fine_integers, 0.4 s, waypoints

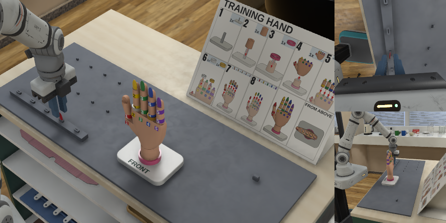R 393 311 945, 0 0 -100, 98 22 0, 16. Camera -10 -684 1906, 44 58 -68, 79 -61 0
39275,31111,94529,19612,24534,-9,1572

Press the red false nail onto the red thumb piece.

39253,31073,93386,19611,24532,2,1572
